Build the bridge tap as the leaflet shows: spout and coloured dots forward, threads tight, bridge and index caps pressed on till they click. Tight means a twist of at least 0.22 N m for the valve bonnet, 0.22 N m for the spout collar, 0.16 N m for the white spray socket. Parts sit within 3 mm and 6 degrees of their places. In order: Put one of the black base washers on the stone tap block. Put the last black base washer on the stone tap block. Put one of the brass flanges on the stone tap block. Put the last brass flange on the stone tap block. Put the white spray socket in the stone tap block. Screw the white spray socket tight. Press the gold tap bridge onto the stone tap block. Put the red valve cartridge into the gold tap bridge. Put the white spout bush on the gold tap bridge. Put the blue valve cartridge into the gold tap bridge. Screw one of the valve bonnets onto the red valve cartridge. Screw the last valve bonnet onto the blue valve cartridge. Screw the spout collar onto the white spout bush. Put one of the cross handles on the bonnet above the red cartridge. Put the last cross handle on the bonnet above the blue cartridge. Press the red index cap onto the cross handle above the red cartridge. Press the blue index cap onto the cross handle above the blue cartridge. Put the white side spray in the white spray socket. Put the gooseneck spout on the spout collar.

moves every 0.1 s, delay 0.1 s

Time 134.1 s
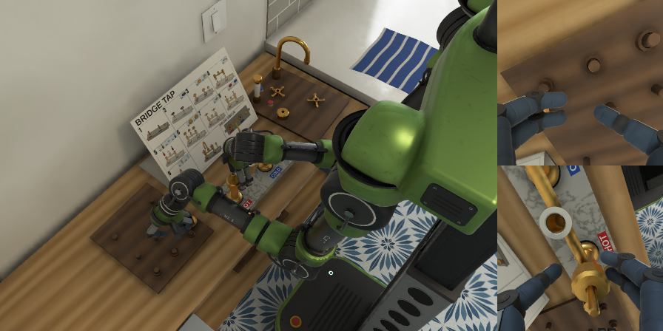C556 R488786431500600499550499414053t500468645i512535647m488542647e581745427 L443804393500600500408500461028t500523629i512478630m488478631e533751355

R475499491m500487499
R482500486t500499500i500491499m500488498
R493500481i500486499m500492499
R508499480i500484498m500499500
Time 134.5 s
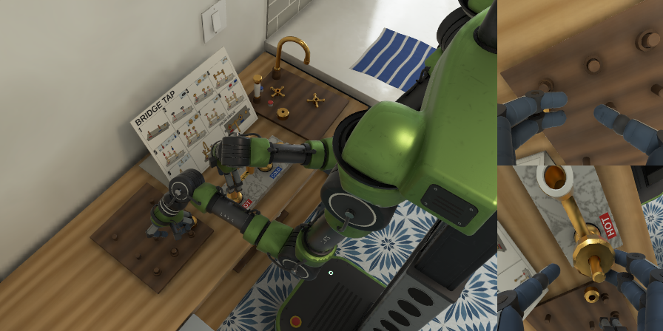C556 R481786426500600500550500413049t500467645i512537647m488529646e575742425 L443804393500600500408500461028t500523629i512478630m488478631e533751355

R520499484i500489499m500503501
R526499494i500499500
R527499504i500503501
R527499509i500504501
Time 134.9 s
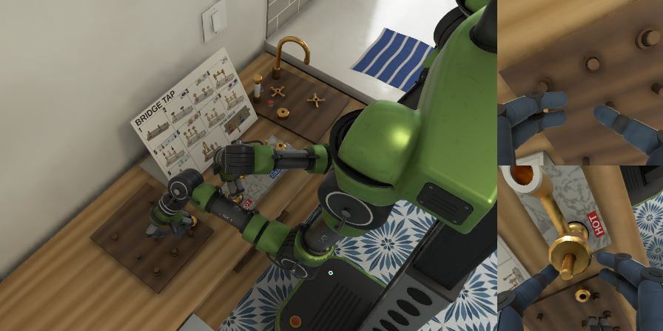C556 R488786423499600500550501413052t500461646i512529646m488531647e581745424 L443804393500600500408500461028t500523629i512478630m488478631e533751355

R527500510t500507500
R520500514t500510499i500502500
R508500519t500511499
R494500520t500509499
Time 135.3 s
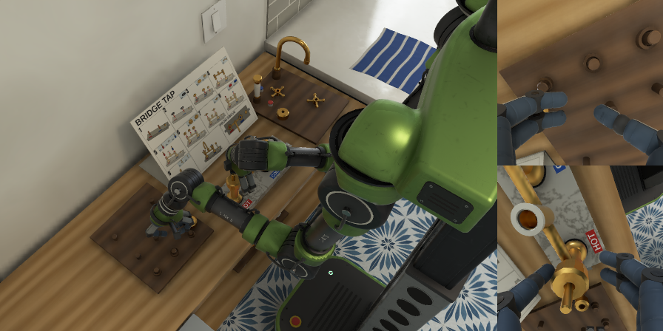C556 R494786428499600500550500413047t500467645i512532647m488531647e587747427 L443804393500600500408500461028t500523629i512478630m488478631e533751355

R483500517t500502500
R477500506t500498500
R476499496
R474499492m500491499
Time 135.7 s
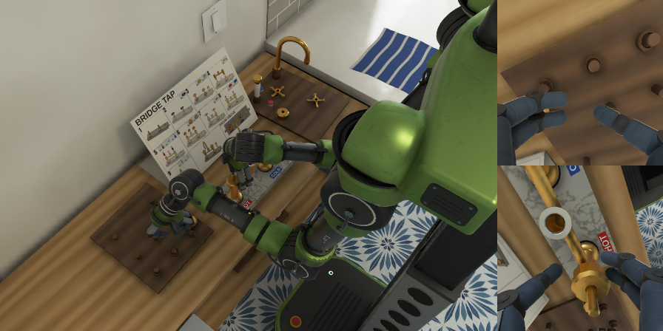C556 R489786432500600500550500414051t500469645i512532647m488541647e581745427 L443804393500600500408500461028t500523629i512478630m488478631e533751355

R475499491m500488499
R482499486t500499500i500491499m500488498
R494499481i500485499m500492499
R508499480i500484499m500499500
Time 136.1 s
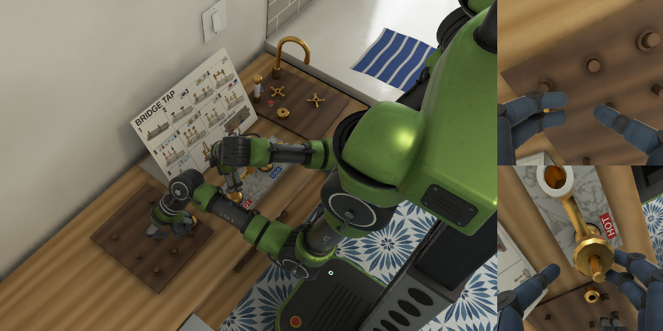C556 R482786426500600500550500413049t500467645i512537647m488529646e575742425 L443804393500600500408500461028t500523629i512478630m488478631e533751355

R520499484i500488499m500503501
R526499494i500499500
R527499504i500503500
R527500509i500505500
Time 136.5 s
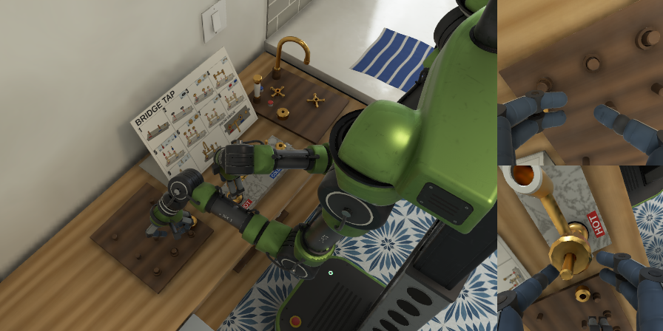C556 R487785423499600500550501413049t500463646i512528646m488531647e581745424 L443804393500600500408500461028t500523629i512478630m488478631e533751355

R527501510t500507500
R520501514t500510500
R508500519t500511499
R493499520t500509499
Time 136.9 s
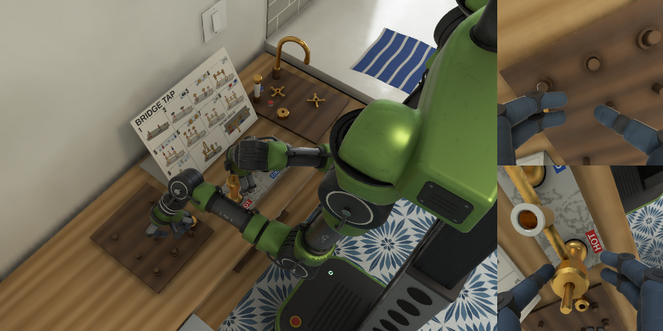C556 R494786428499600500550500413049t500465646i512532646m488532647e587747427 L443804393500600500408500461028t500523629i512478630m488478631e533751355

R484499517t500501500
R485500511t500498500
Rt500497500
Rm500491499
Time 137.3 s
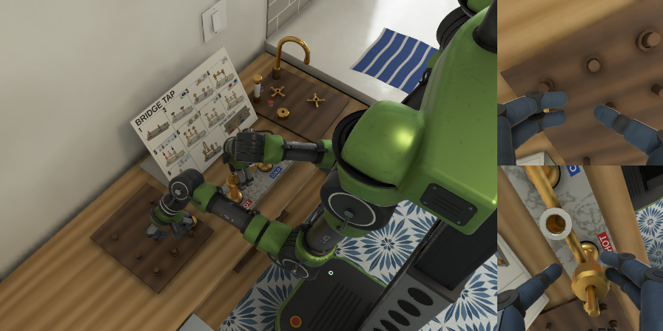C556 R490786432500600500550500414052t500468645i512532646m488542647e584746427 L443804393500600500408500461028t500523629i512478630m488478631e533751355

Rt500499500m500487499
Rm500485498
R498500501m500483498
R491499497m500482498
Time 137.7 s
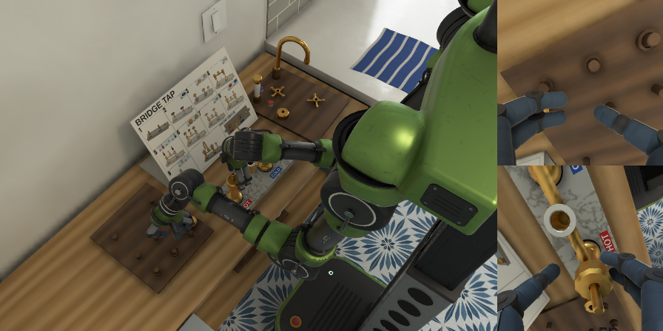C556 R490786432500600499551499414052t500467645i512532646m488541647e583746427 L443804393500600500408500461028t500523629i512478630m488478631e533751355

R483499492m500480497
R477499491m500478497
R475499491m500478497
R482499487i500492500m500480497
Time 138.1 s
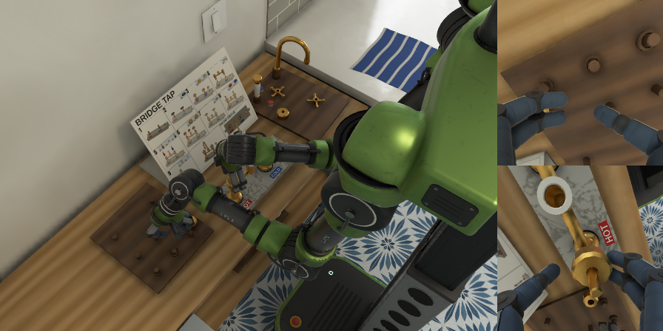C556 R484786429500600500550499414052t500467645i512542647m488531646e577743426 L443804393500600500408500461028t500523629i512478630m488478631e533751355

R494499482i500487500m500486497
R509499481i500485499m500504501
R520499484i500489499m500511502
R526499494i500499500m500512502
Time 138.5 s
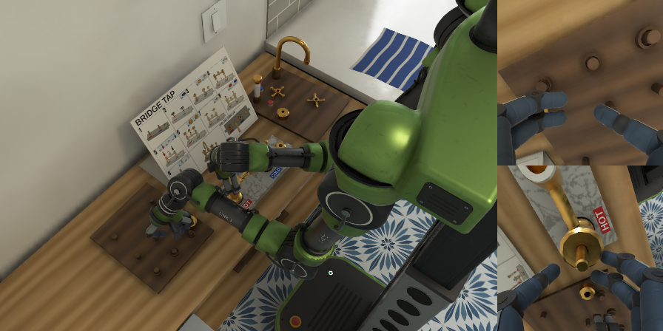C556 R485786423500600500550500413042t500467645i512528646m488526646e577743424 L443804393500600500408500461028t500523629i512478630m488478631e533751355

R526499504i500503500m500508501
R527500509
R528501510i500503500
R520501514t500510499
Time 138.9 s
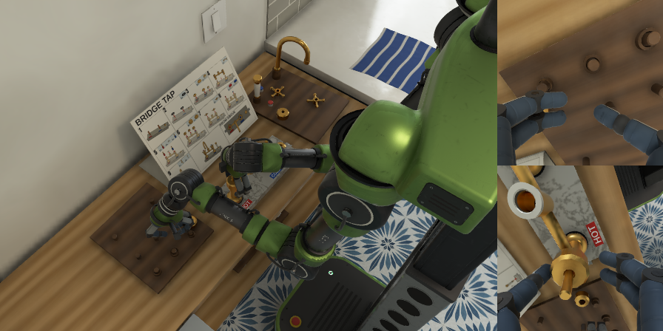C556 R493786426499600500550500414054t500460646i512531646m488531646e585747425 L443804393500600500408500461028t500523629i512478630m488478631e533751355

R509500519t500511499
R493499520t500509499
R483499517t500501500
R477500506t500498500
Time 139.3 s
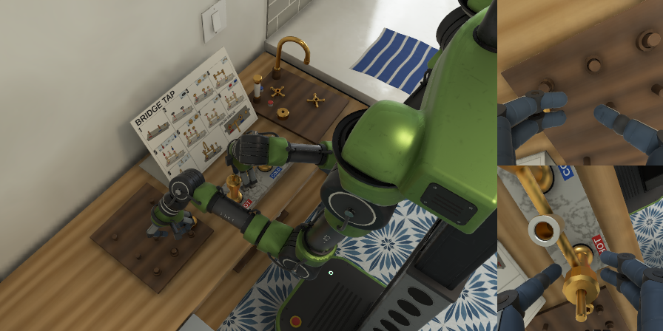C556 R492786432500600500550500413046t500470645i512532646m488534647e585747427 L443804393500600500408500461028t500523629i512478630m488478631e533751355

R476500496
R474499491t500498500m500491499
R474498490m500487499
R480498485i500492499m500486499
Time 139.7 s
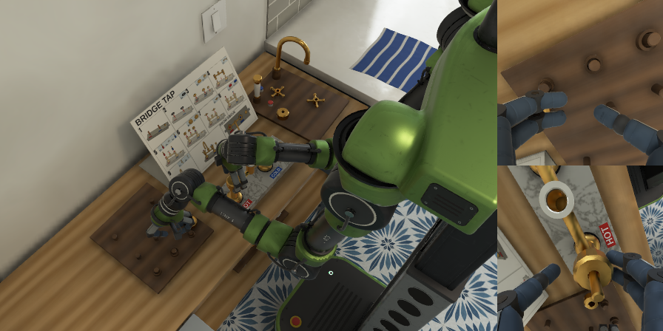C556 R485786429501600500551499414055t500467645i512543647m488537647e578743426 L444804393500600500408500461028t500523629i512478630m488478631e533751355

R491498481i500487499m500489499
R504499487i500484499m500499500
R514499497i500488499m500503500
R520499505i500498500
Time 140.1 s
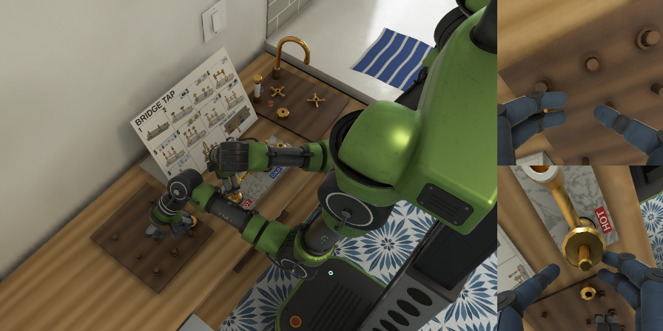C556 R483786425500600500550500413045t500467645i512530646m488529646e577743424 L443804393500600500408500461028t500523629i512478630m488478631e533751355

R520499508
R515499507i500501500
R507500504
Ri500501500
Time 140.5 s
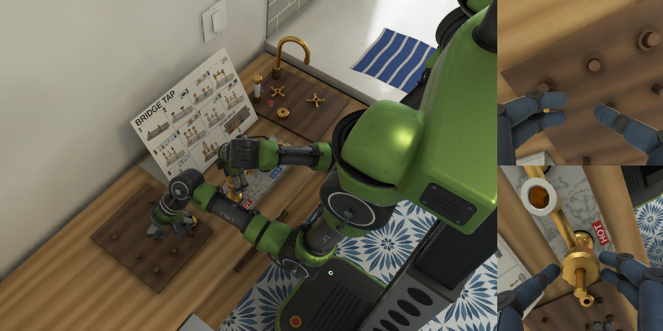C556 R488786427499600500550500413047t500467645i512531646m488531646e581745426 L443804393500600500408500461028t500523629i512478630m488478631e533751355

Ri500501500
R501499500
Rt500504500i500496500m500497500
Ri500495500m500496500
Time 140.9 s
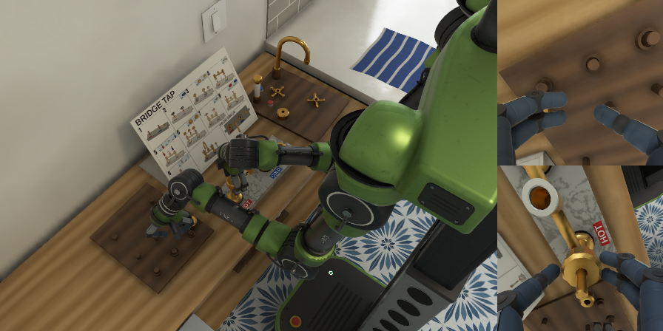C556 R488786427500600500550500413046t500468645i512531646m488531646e581745426 L443804393500600500408500461028t500523629i512478630m488478631e533751355

Rt500504500
Rt500504500i500500501m500496500
Rt500499500i500501500m500496500
Rt500504499i500495499m500497500
Rt500516495i500485496m500488497
Rt500528489i500477492m500480493
R501499500500504500500t500530487i500475491m500477492
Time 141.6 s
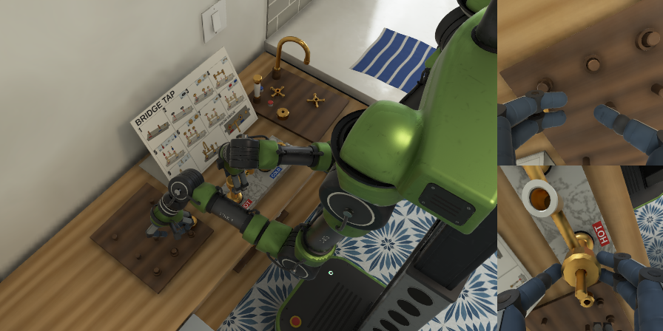C556 R488786427500600500550500413037t500473644i512527646m488526646e581745426 L443804393500600500408500461028t500523629i512478630m488478631e533751355

R502499500500521500500t500530487i500474491m500476492
R502499500500540500500
R502499500500554500500t500529488
R501498499500556500500
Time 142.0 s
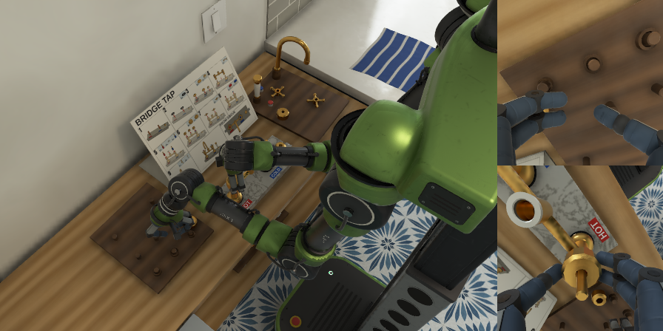C556 R488786428500600499506499400036t500473644i512527646m488526646e575742424 L443804393500600500408500461028t500523629i512478630m488478631e533751355

R501498500501541500500
hold
hold
hold
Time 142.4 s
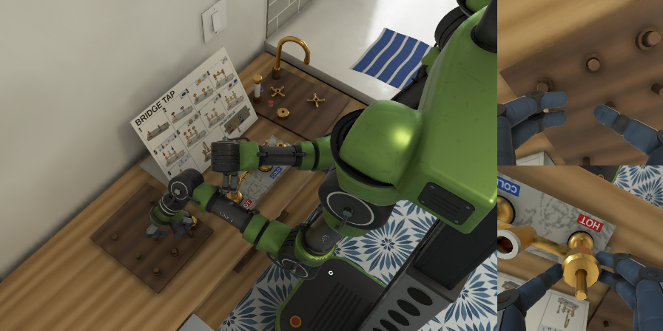C556 R488786428500600500481500402036t500473644i512526646m488525646e570739424 L443804393500600500408500461028t500523629i512478630m488478631e533751355

hold
Rt500523492i500481494m500483495
R501497499t500508498i500493499m500494499
R501496499t500499500i500501500m500501500
R502494499t500498500i500502500m500502500
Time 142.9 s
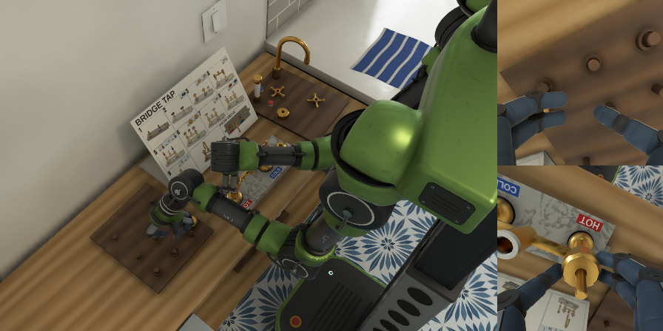C556 R488786427500600500481500402039t500471645i512528647m488526646e570739424 L443804393500600500408500461028t500523629i512478630m488478631e533751355

R502486500t500498500i500503500m500503500
R501478501500499500500t500497500i500504500m500504500
R502472500500493500500t500493500i500507500m500508500
R502471500500487500500
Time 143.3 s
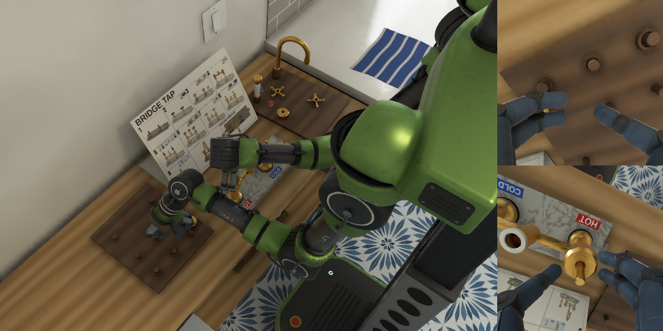C556 R488779427500600500482500402046t500468645i512532647m488530646e569739424 L443804393500600500408500461028t500523629i512478630m488478631e533751355

R503471500500482500500t500495501
R502471501500479500500
R504472504500478500500
R506474510500478500500
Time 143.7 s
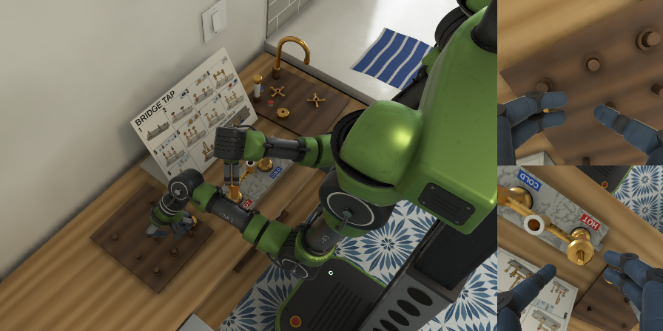C556 R488769428500600500506500400056t500463646i512536647m488535646e571740424 L443804393500600500408500461028t500523629i512478630m488478631e533751355

R514481525500481500500
R521489541500485500500
R527498553500490500500
R529504558500494500500
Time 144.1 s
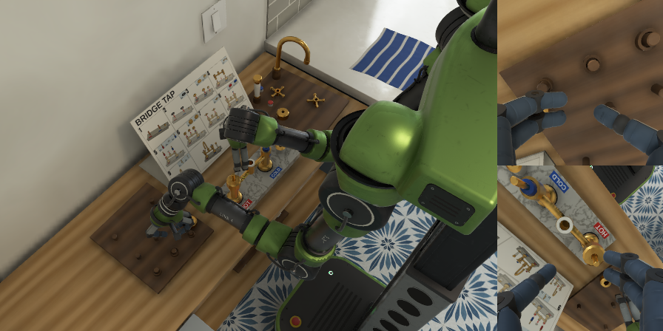C556 R495765442500600499527499404056t500463646i512536647m488535646e578744428 L443804393500600500408500461028t500523629i512478630m488478631e533751355

R529509559500497500500
R529510558501498500500
R529510558501498500500
R529510557501498500500
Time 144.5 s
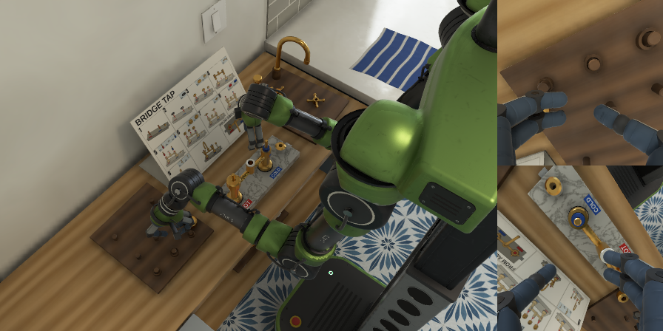C556 R505768463500600499529499404056t500463646i512536647m488535646e587747435 L443804393500600500408500461028t500523629i512478630m488478631e533751355

R529510558500498500500
R530511558500498500500
R530511558
R529510558501498500500
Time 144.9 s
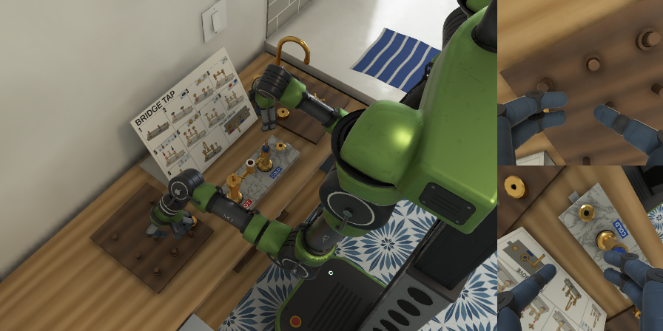C556 R515772483500600499532499405056t500463646i512536647m488535646e595749439 L443804393500600500408500461028t500523629i512478630m488478631e533751355

R529510557501498500500
R529510557501498501500
R529511557501498501500
R528515556501498500500
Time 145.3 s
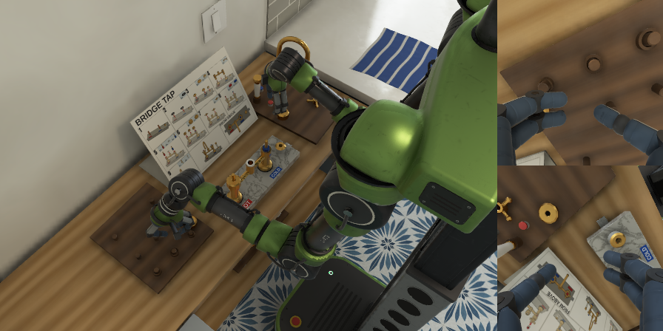C556 R525776504500600499534499406056t500463646i512536647m488535646e599750443 L443804393500600500408500461028t500523629i512478630m488478631e533751355

R525526549
R520539539501499500500
R513550524
R507555511
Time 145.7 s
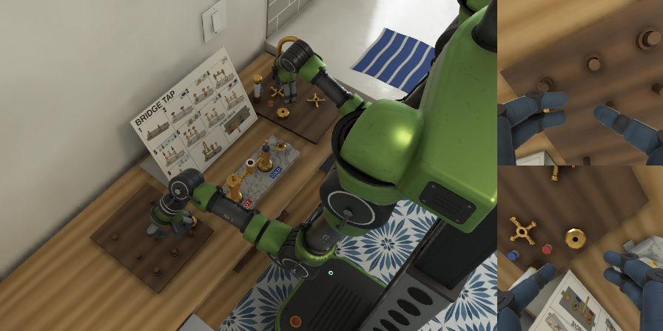C556 R531790517500600499535499406056t500463646i512536647m488535646e602750445 L443804393500600500408500461028t500523629i512478630m488478631e533751355

R503550503
R501539500
R501523499
hold
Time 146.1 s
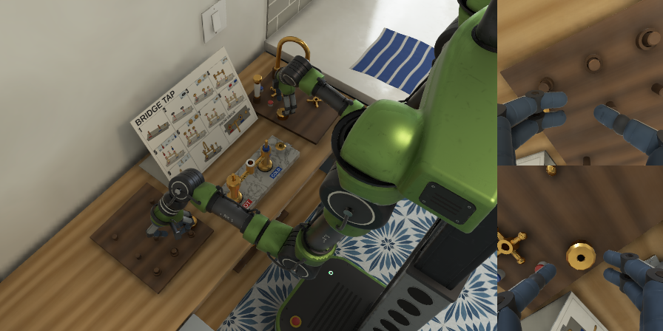C556 R531803517500600500535500406056t500463646i512536647m488535646e603750444 L443804393500600500408500461028t500523629i512478630m488478631e533751355

hold
R500500499
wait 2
R500502499500499500500
R500506499
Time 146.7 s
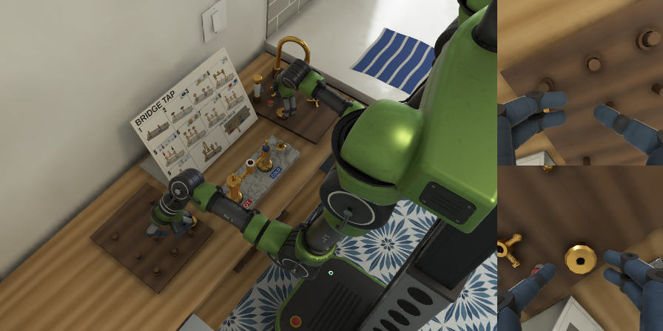C556 R531804517500600500536500407056t500463646i512536647m488535646e603750444 L443804393500600500408500461028t500523629i512478630m488478631e533751355

R500512500
R500516500
R501516500
R501514499
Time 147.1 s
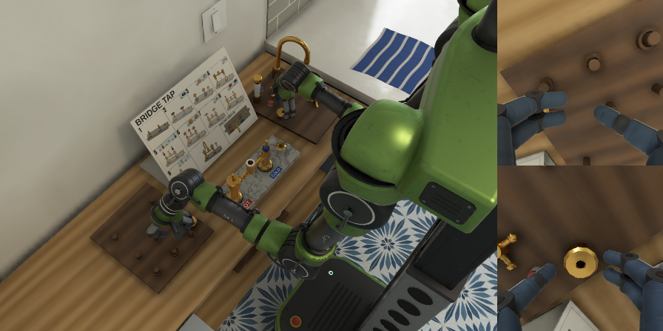C556 R531809517500600500536500407056t500463646i512536647m488535646e603750444 L443804393500600500408500461028t500523629i512478630m488478631e533751355

hold
R501504499
hold
hold
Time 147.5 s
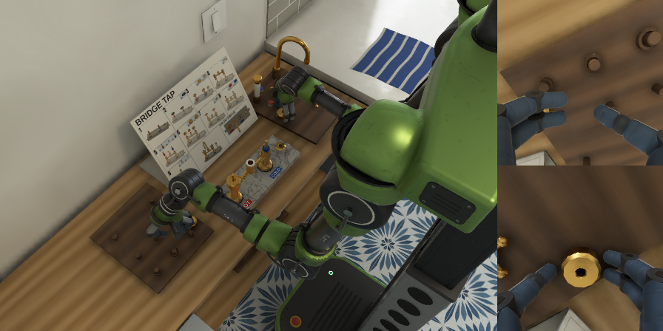C556 R531811517500600500536500407056t500463646i512536647m488535646e603750444 L443804393500600500408500461028t500523629i512478630m488478631e533751355

hold
Rt500504500i500496500m500496501
Rt500505500i500495500
Rt500505500i500495500m500495500
Rt500505500i500495500m500495500
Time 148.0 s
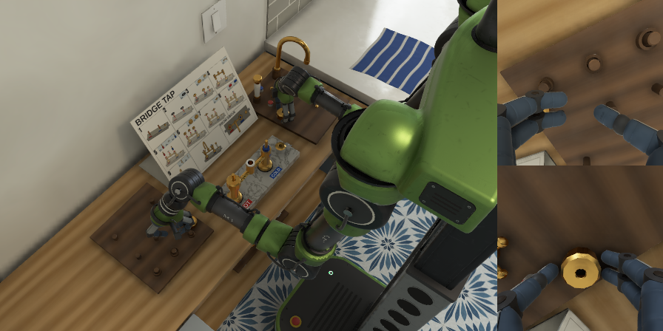C556 R531811517500600500536500407048t500467646i512532647m488532647e603750444 L443804393500600500408500461028t500523629i512478630m488478631e533751355

Rt500505500i500495500m500495500
Rt500505500i500495500m500495500
Rt500505500i500495500m500495500
Rt500501500i500500499m500498500
Rt500506498i500495499m500496499
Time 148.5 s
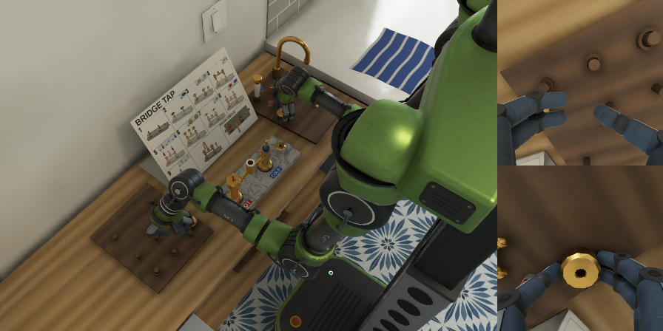C556 R531811517500600500536500407040t500471646i512528647m488527647e603750444 L443804393500600500408500461028t500523629i512478630m488478631e533751355

Rt500513496i500491498m500491498
R501498500t500518494i500486497m500487496
R501489500t500516495
R500480497500499500500m500486496
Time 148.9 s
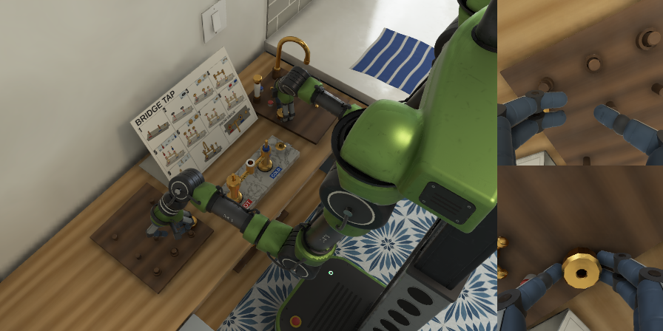C556 R531810517500600500536500407037t500473645i512528647m488527647e603750444 L443804393500600500408500461028t500523629i512478630m488478631e533751355

R497471486500495500500
R493466474500491500500
R490464462500487500500
R488465455500485500500
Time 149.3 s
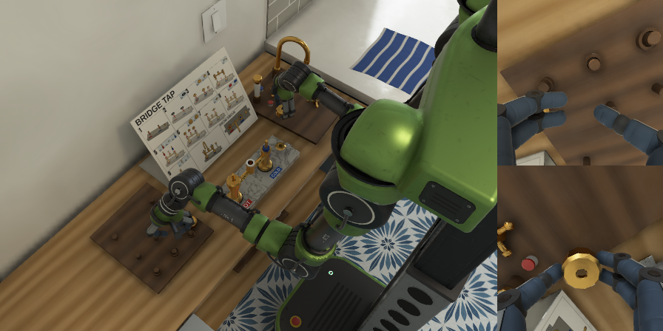C556 R528798508500600500546500411037t500473645i512527647m488526647e605751441 L443804393500600500408500461028t500523629i512478630m488478631e533751355

R487466451499484500500
R486467450499484500500
R486466451499484500500
R486467451500483500500
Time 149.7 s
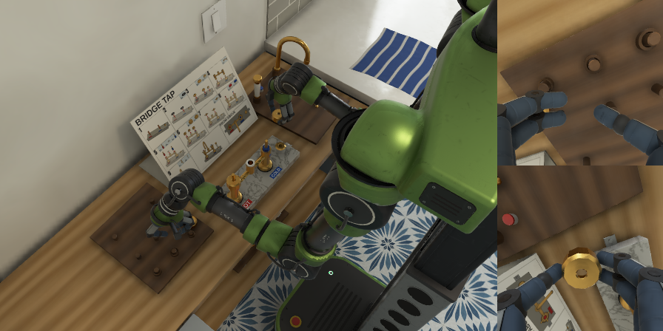C556 R524788493500600500561500421037t500473645i512527647m488526647e608752437 L443804393500600500408500461028t500523629i512478630m488478631e533751355

R486466451500483500500
R487467450499483500500
R487467450499484500500
R487467451499484500500
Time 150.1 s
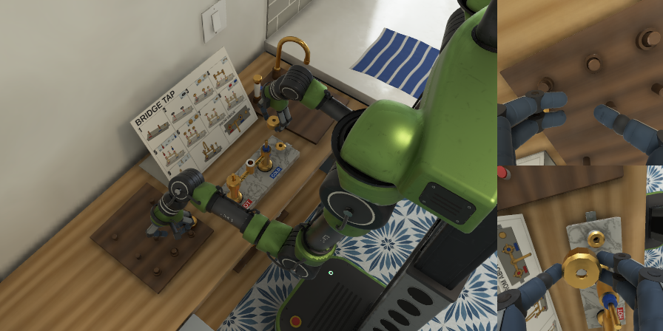C556 R519776475500600500576500435037t500473645i512527647m488526647e607752435 L443804393500600500408500461028t500523629i512478630m488478631e533751355

R487468452499484500500
R488472455499484500500
R492488468499486500500
R496504482500489501500
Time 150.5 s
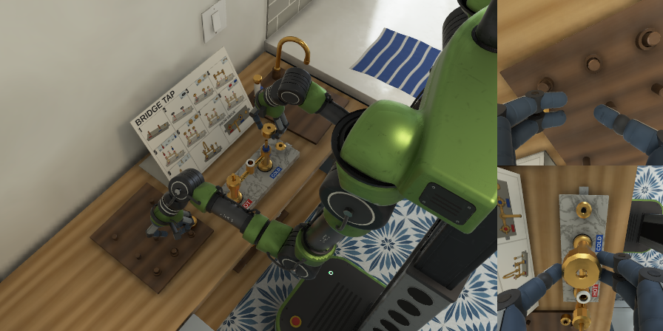C556 R514767460500600500587500450037t500473645i512527647m488526647e604751434 L443804393500600500408500461028t500523629i512478630m488478631e533751355

R499510494
hold
R501502500499499500500
hold
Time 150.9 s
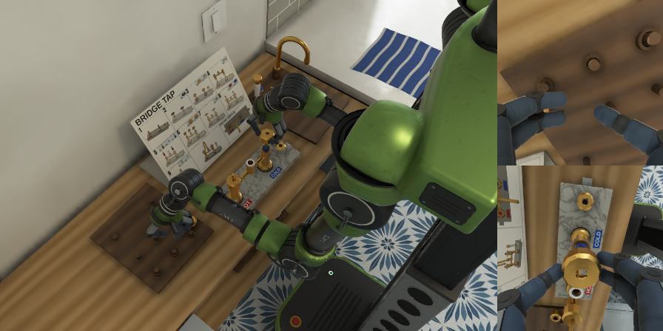C556 R513770458500600500589500455037t500473645i512527647m488526647e606752434 L443804393500600500408500461028t500523629i512478630m488478631e533751355

hold
R501500499
R501502499
R501504499501501500500
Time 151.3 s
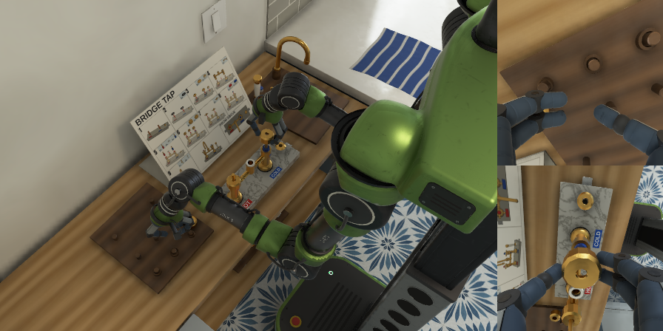C556 R513770458500600499589500455037t500473645i512527647m488526647e606752434 L443804393500600500408500461028t500523629i512478630m488478631e533751355

R501505500
R501507500
R502509500500500500500
R502515500
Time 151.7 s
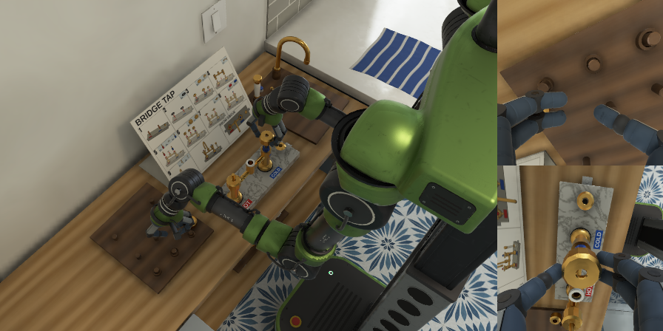C556 R513773458500600500589500455037t500473645i512527647m488526647e607752434 L443804393500600500408500461028t500523629i512478630m488478631e533751355

R501521500
R501525500
R501526499
R501521499
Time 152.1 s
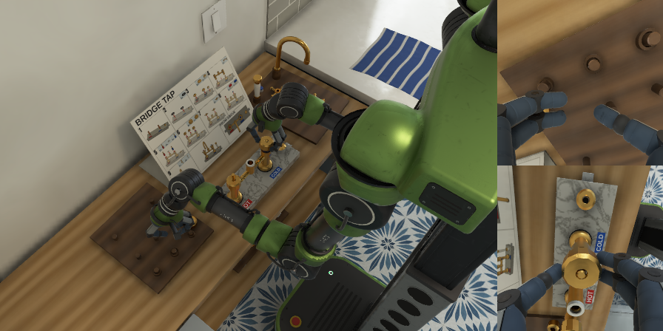C556 R513782458500600500589500455037t500473645i512527647m488526647e609752433 L443804393500600500408500461028t500523629i512478630m488478631e533751355

R501515499500502501500
R501508500500514500500t500515496i500486496
R501503500500528500500
R501500500500539500500
